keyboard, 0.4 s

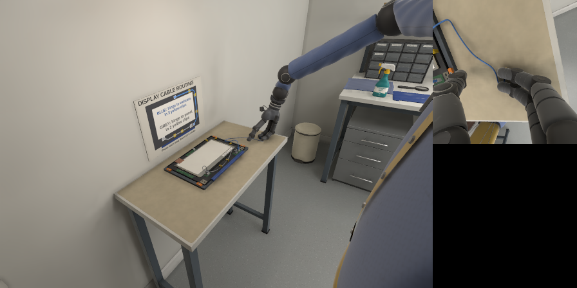R 221 637 1080, -32 95 -8, 81 31 50, 63, tips 0 -91 176, 15 -5 166, -15 -4 167. Base. Camera 1468, -3 52 85, 100 5 0

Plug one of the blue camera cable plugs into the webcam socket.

> f4 s1 z3 index 0 5 5
